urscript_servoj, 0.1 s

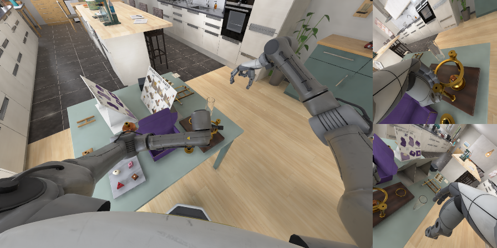R joints 62 40 -33 76 77 -77 -21, 784 -198 335, 0 0 -100, 55 84 0, 74, tips 11 6 134, 25 96 136, 7 96 135, -11 43 72. L joints 42 20 -64 111 10 -99 79, 568 -13 158, -1 0 -100, -100 -3 1, 21, tips 15 -31 134, 26 -69 136, 7 -67 136, -11 -43 71. Torso joints 823. Base. Camera 132 10 736, 62 9 -78, 14 -99 0
servoj([1.0861, 0.6962, -0.5782, 1.3285, 1.3498, -1.3497, -0.3582]) # right
rq_move(74) # right
set_thumb([0.011, 0.006, 0.134]) # right
set_index([0.025, 0.096, 0.136]) # right
set_middle([0.007, 0.096, 0.135]) # right
set_ring([-0.011, 0.043, 0.072]) # right
servoj([0.7277, 0.3408, -1.1140, 1.9360, 0.1736, -1.7260, 1.3708]) # left
rq_move(202) # left
set_thumb([0.015, -0.031, 0.134]) # left
set_index([0.026, -0.069, 0.136]) # left
set_middle([0.007, -0.067, 0.136]) # left
set_ring([-0.011, -0.043, 0.071]) # left
set_torso([0.823])
set_base([0.000, 0.000, 0.0000])

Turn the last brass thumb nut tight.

servoj([1.0858, 0.6967, -0.5780, 1.3299, 1.3498, -1.3499, -0.3575]) # right
servoj([0.7284, 0.3411, -1.1159, 1.9370, 0.1711, -1.7291, 1.3702]) # left
rq_move(240) # left
set_thumb([0.016, -0.039, 0.132]) # left
set_index([0.025, -0.066, 0.135]) # left
set_middle([0.007, -0.064, 0.134]) # left
set_base([0.000, 0.000, 0.0002])
